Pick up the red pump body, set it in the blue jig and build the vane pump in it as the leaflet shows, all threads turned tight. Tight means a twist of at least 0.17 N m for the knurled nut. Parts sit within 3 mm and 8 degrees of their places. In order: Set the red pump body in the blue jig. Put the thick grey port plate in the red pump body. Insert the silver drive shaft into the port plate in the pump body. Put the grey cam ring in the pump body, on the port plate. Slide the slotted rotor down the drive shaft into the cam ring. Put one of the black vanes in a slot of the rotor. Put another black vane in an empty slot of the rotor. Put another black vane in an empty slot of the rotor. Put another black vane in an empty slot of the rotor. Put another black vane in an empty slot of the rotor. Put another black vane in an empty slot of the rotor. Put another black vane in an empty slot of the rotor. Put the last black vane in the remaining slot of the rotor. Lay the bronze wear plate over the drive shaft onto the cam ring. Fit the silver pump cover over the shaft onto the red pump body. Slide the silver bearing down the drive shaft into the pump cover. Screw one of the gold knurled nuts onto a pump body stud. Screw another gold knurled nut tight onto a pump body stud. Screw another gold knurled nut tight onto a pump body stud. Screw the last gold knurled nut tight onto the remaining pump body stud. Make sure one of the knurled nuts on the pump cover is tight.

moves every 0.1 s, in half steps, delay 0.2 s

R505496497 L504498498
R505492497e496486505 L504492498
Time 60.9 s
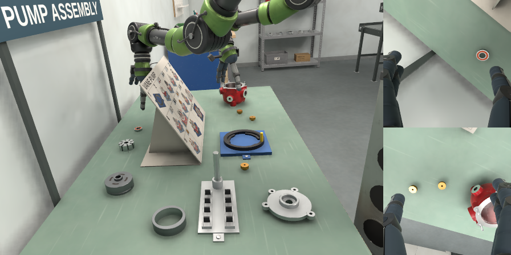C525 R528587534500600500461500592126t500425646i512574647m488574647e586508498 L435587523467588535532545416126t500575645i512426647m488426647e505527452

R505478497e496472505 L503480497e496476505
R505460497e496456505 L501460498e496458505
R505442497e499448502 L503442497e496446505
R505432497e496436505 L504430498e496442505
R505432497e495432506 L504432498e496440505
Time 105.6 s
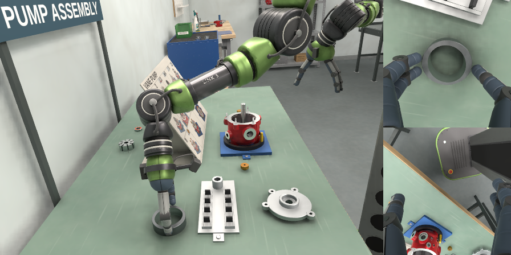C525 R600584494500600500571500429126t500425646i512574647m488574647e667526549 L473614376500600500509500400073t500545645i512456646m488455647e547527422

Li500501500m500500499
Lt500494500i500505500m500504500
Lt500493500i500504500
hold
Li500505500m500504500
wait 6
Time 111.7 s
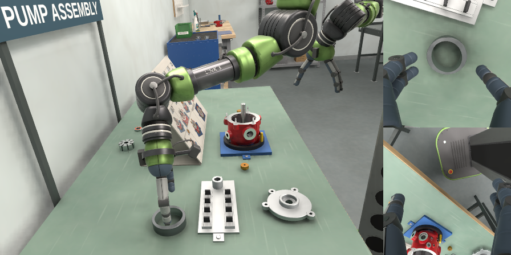C525 R600584494500600500571500429126t500425646i512574647m488574647e667526549 L474605376500600500509500400087t500553645i512449647m488449646e550528424

L502530501
L500542500
L501546498
L501540498
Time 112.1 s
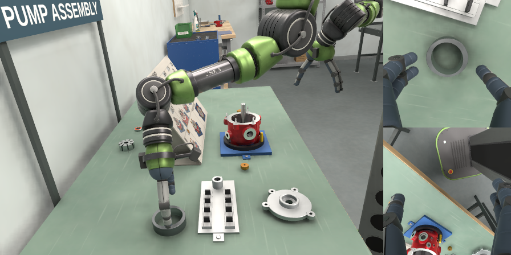C525 R600584494500600500571500429126t500425646i512574647m488574647e667526549 L473609376500600500509500400087t500553645i512449647m488449646e549527423

L503532500
L502518501
hold
hold
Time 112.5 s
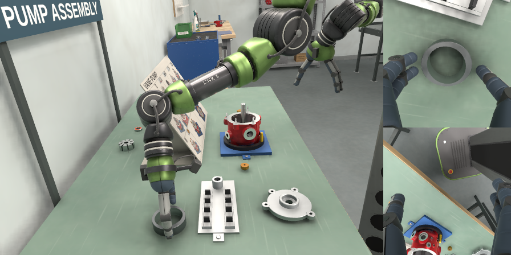C525 R600584494500600500571500429126t500425646i512574647m488574647e667526549 L473615376500600500509500400087t500553645i512449647m488449646e546526422

Lt500495500i500504500m500505500
Lt500494500i500505500m500506500
Li500505500m500506500
Lt500495500i500505500m500506500
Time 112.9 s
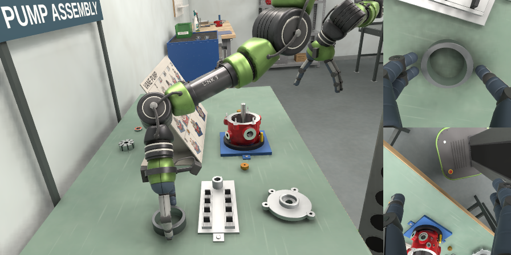C525 R600584494500600500571500429126t500425646i512574647m488574647e667526549 L473615376500600500509500400081t500549645i512451646m488452646e546526422

Lt500494500i500505500m500506500
Li500505500m500506500
Lt500500501i500505500m500500501
Lt500494500m500504500
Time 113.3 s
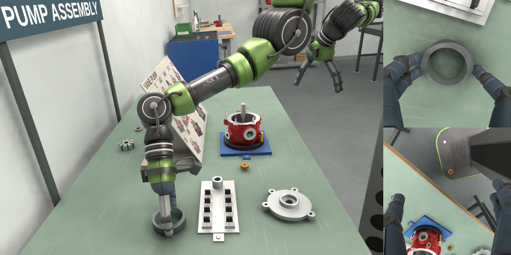C525 R600584494500600500571500429126t500425646i512574647m488574647e667526549 L473615376500600500509500400072t500546646i512457647m488456647e546526422

Lt500481498i500513499m500514499
Lt500469493i500522497m500524496
Lt500466492i500525496m500527496
L503492500t500466491i500527495m500528495
L503486500t500467492m500529495
L503480500
L502478501
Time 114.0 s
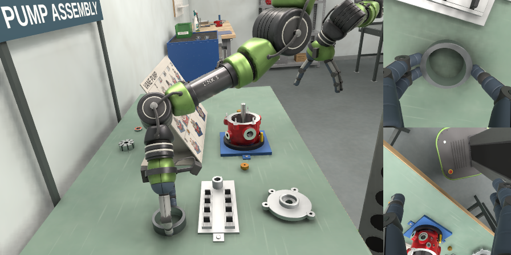C525 R600584494500600500571500429126t500425646i512574647m488574647e667526549 L473615376500600500509500400068t500542645i512457646m488457646e546527422

hold
L502488501
hold
hold
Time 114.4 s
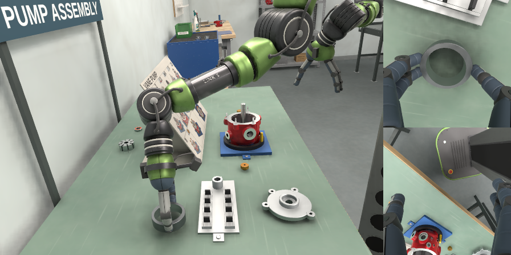C525 R600584494500600500571500429126t500425646i512574647m488574647e667526549 L473613376500600500509500400068t500543645i512457646m488457646e547527423

hold
L507490522500508500500
L516482546500520500500
L530464579500536500500
L545448600500548500500
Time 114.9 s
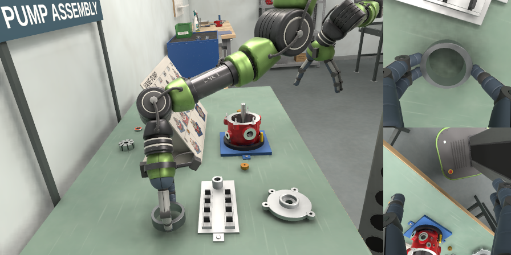C525 R600584494500600500571500429126t500425646i512574647m488574647e667526549 L474612379500600500505500400068t500543645i512457646m488457646e550528424

L558434619500558500500
L566428629502564501500
L567426633502568501500
L570426633502568501500
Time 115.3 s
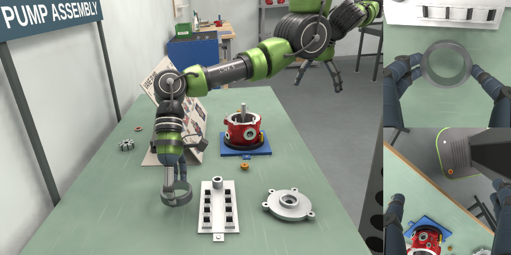C525 R600584494500600500571500429126t500425646i512574647m488574647e667526549 L480604394500600500479500402068t500543645i512457646m488457646e569532433

L570428633501570498500
L571428631501570498500
L573430632501572498500
L576430632500574497500
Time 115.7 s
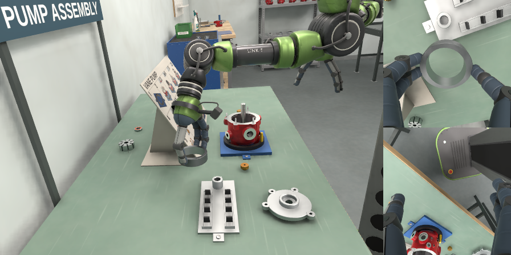C525 R600584494500600500571500429126t500425646i512574647m488574647e667526549 L491592417500600499443500418068t500542645i512457646m488457646e589532434

L580432631500578494500
L584436626498582493500
L589444617498586493500
L591454608500588494500
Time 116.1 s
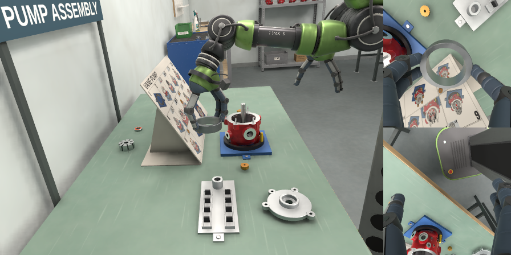C525 R600584494500600500571500429126t500425646i512574647m488574647e667526549 L504580439502600498414500449068t500542645i512457646m488457646e603528427

L593470591504590495500
L592486577508590497500
L587508562510584498500
L576530553510574501500
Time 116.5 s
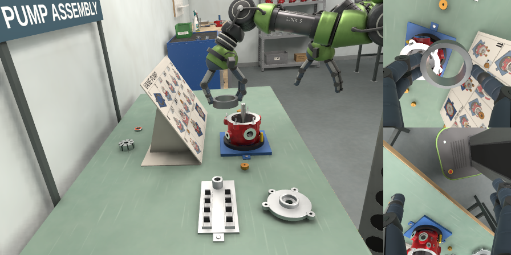C525 R600584494500600500571500429126t500425646i512574647m488574647e667526549 L518573456503600495400503498068t500542645i512457646m488457646e609524414

L551554536509550502500
L527570521
L509574508503510500500
L503566503
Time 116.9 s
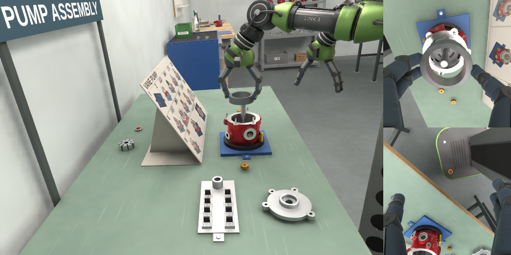C525 R600584494500600500571500429126t500425646i512574647m488574647e667526549 L530579465501600499407501536068t500542645i512457646m488457646e613520405

L500544500
hold
hold
hold
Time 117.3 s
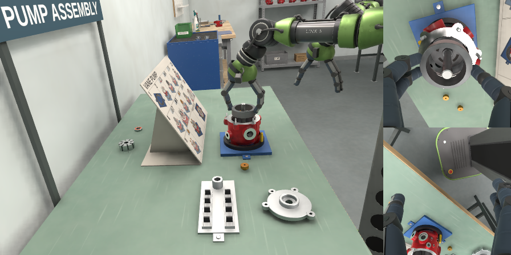C525 R600584494500600500571500429126t500425646i512574647m488574647e667526549 L530589465501600499408501539068t500542645i512457646m488457646e613520406

hold
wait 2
L499498502
hold
hold
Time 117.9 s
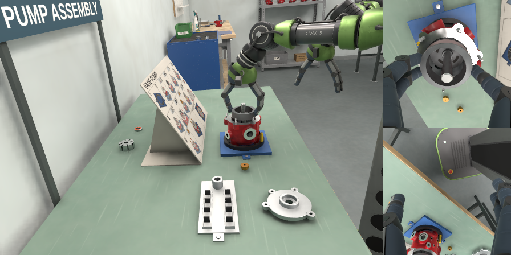C525 R600584494500600500571500429126t500425646i512574647m488574647e667526549 L530589465501600500408501538068t500542645i512457646m488457646e613520406

hold
L500504500
L498510499
L498514499
L501514498
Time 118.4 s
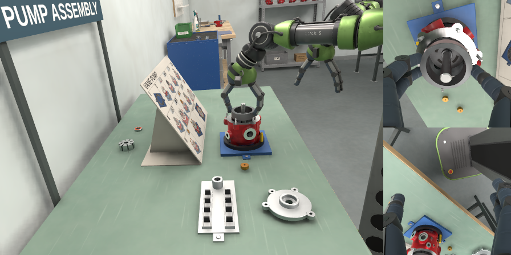C525 R600584494500600500571500429126t500425646i512574647m488574647e667526549 L530590465501600500408501538068t500542645i512457646m488457646e613521406

hold
hold
L500500500
hold
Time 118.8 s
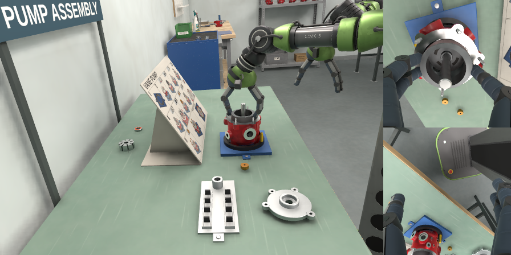C525 R600584494500600500571500429126t500425646i512574647m488574647e667526549 L530592465501600500408501538068t500542645i512457646m488457646e612521407

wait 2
L500500500
L500502500t500475495i500521497m500522497
Lt500491500i500507500m500508500
Lt500501500i500499500m500499500
L502500501t500502500i500498500m500498500
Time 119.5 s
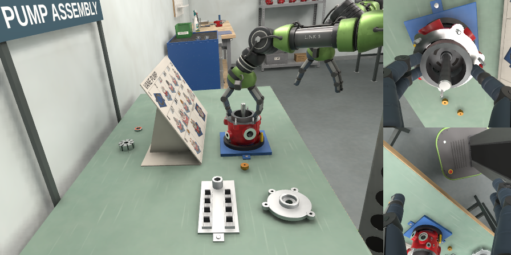C525 R600584494500600500571500429126t500425646i512574647m488574647e667526549 L530593465501600500408501538069t500543645i512457647m488456647e612521407

Lt500503500i500497500m500497500
Lt500505500i500496500m500496500
L501500498i500497500m500497500
Lm500499500
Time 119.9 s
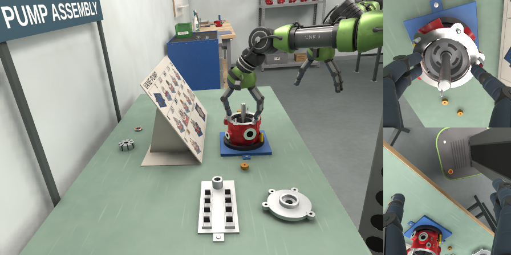C525 R600584494500600500571500429126t500425646i512574647m488574647e667526549 L530593465501600500408501538076t500547645i512454647m488453647e612521407

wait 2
L500480500
L501460498501496498500t500495501i500504500m500504500
L500440497501480498500t500494501i500505500m500505500
L500432494501460498500m500505500
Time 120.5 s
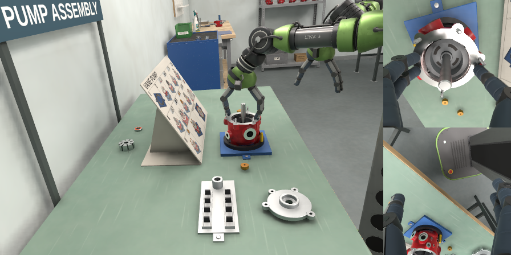C525 R600584494500600500571500429126t500425646i512574647m488574647e667526549 L530591465501600500408501538080t500549645i512452647m488452647e613521406

L498428490498440499500t500496500i500505500m500505500
L493428486498426499500t500496499i500503500m500503500
L490428484499418502500t500487498i500510499m500510499
L489432482497418503500t500496500i500504500m500504500
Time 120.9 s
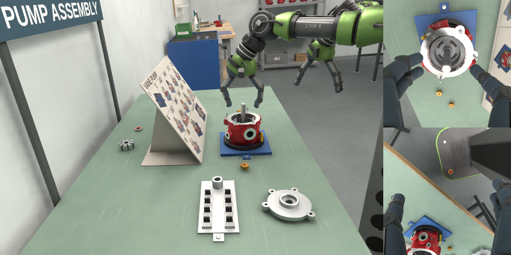C525 R600584494500600500571500429126t500425646i512574647m488574647e667526549 L530580464502600500401502516067t500543646i512458647m488458647e610521405

L490444484497428503500t500503500i500499500m500499500
L492456488497444503500
L495474493499466502500t500504500
hold
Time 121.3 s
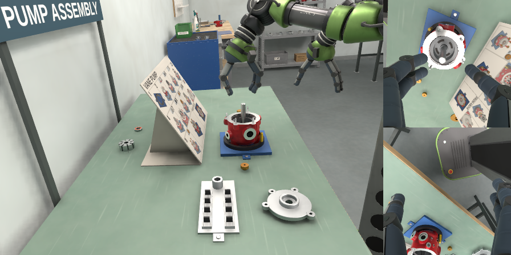C525 R600584494500600500571500429126t500425646i512574647m488574647e667526549 L528570461501600501404501472060t500539645i512462647m488462647e605523406

hold
hold
hold
B504500500
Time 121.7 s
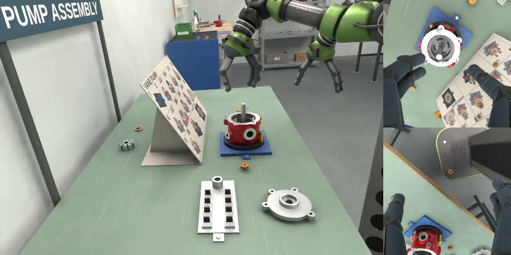C525 R600584494500600500571500429126t500425646i512574647m488574647e667526549 L528567461500600500408500462064t500541645i512460647m488460646e604524407

B514501500
B528502500
L493502505 B541503500
B550503499
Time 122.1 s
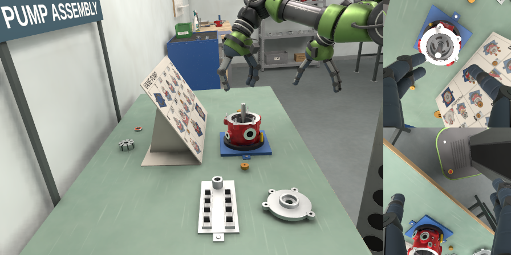C525 R597583496499600500571501429126t500425646i512574647m488574647e662526552 L525567463499600501408500462064t500541645i512460647m488460646e599524410

B554503499
B552503499
B544503500
B532502500
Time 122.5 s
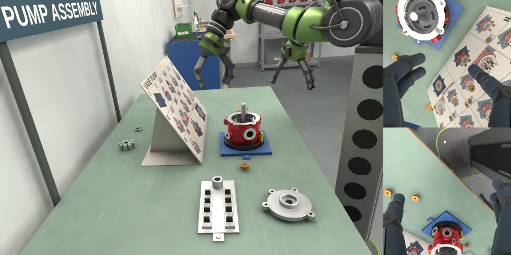C525 R577584511500600500570499429126t500425646i512574647m488574647e644526564 L504568477500600500407500462064t500541645i512460647m488460646e581524423

B518501500
hold
hold
hold
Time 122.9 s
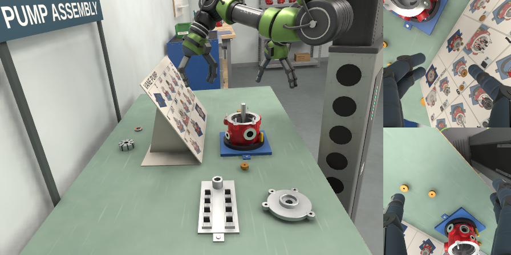C525 R569584515500600500571500429126t500425646i512574647m488574647e636526570 L497568482500600500407500462064t500541645i512460647m488460646e574524427

hold
hold
hold
hold
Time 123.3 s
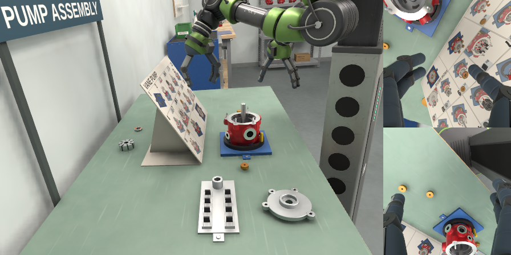C525 R571584515500600500571500429126t500425646i512574647m488574647e637526569 L498567481500600500407500462064t500541645i512460647m488460646e574524428

hold
hold
L488480492500492503500
L471458488500482503500
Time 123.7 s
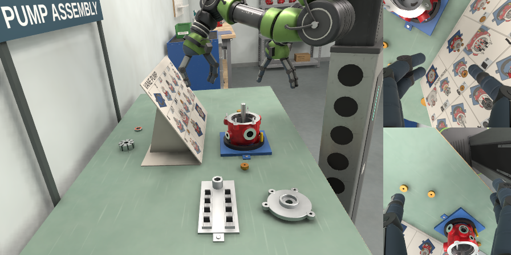C525 R570584515500600500571500429126t500425646i512574647m488574647e637526569 L497567482500600500407500462064t500541645i512460647m488460646e574524428

L445428487500470506500
L430408489499464507500
L416398490501460508500
L406400492501460508500
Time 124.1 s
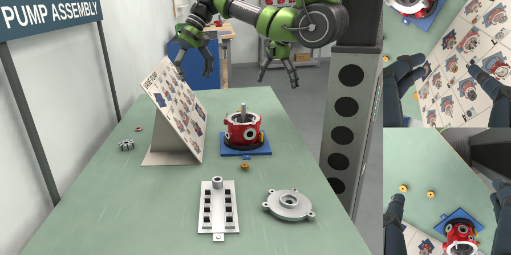C525 R570584515500600500571500429126t500425646i512574647m488574647e637526569 L488556480497600500415497447064t500541645i512460647m488460646e570527435

L394412490503458505500
L383426491505458504500
L372452489506456500500
L365478491507456498500
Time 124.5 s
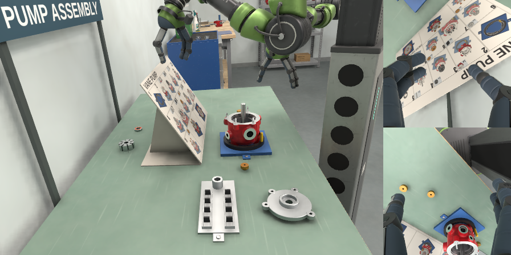C525 R570584515500600500571500429126t500425646i512574647m488574647e637526569 L473543478494600501428496431064t500541645i512460647m488460646e552532452

L365510491505454494500
L371538493505454491500
L385566492504454490500
L400590493501454490500
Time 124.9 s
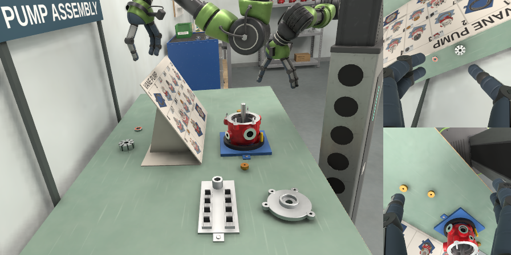C525 R570584515500600500571500429126t500425646i512574647m488574647e637526569 L450542477497600504449501414064t500541645i512460647m488460646e530531462

L417608494498456490500
L433622495497458492500
L447630497495460493500
L459636496495460496500
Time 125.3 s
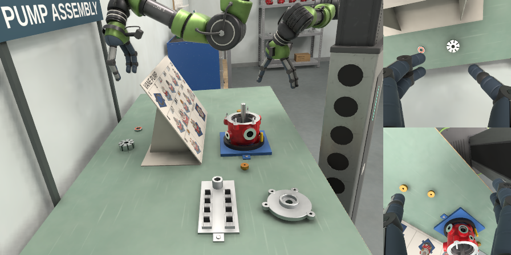C525 R570584515500600500571500429126t500425646i512574647m488574647e637526569 L435559476503600503473504404064t500541645i512460647m488460646e517527465

L471638496496460499500
L481640494496460502500
L492638493498460506500
L498632493496462507500
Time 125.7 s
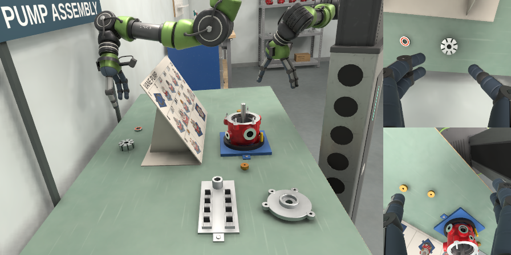C525 R570584515500600500571500429126t500425646i512574647m488574647e637526569 L428582475504600501496502400064t500541645i512460647m488460646e509524467

L505610494498468509500
L507584495498476506500
L507550495499486504500
hold
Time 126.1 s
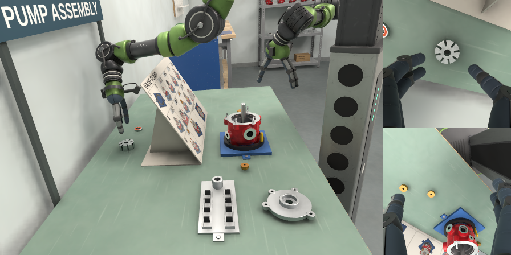C525 R570584515500600500571500429126t500425646i512574647m488574647e637526569 L428603474501600500516500401064t500541645i512460647m488460646e504521468

hold
hold
hold
hold
L502498501
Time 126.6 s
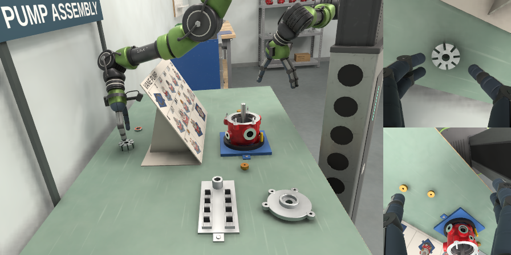C525 R570584515500600500571500429126t500425646i512574647m488574647e637526569 L428605474500600500518500402064t500541645i512460647m488460646e503521468

hold
hold
L503496500
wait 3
L503514500
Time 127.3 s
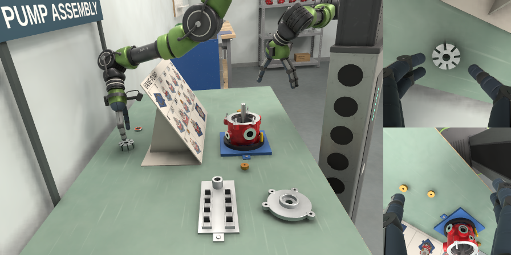C525 R570584515500600500571500429126t500425646i512574647m488574647e637526569 L428605474500600500518500402064t500541645i512460647m488460646e504521468

L503530500
L502542501
L502546501
L502540501
L501530498
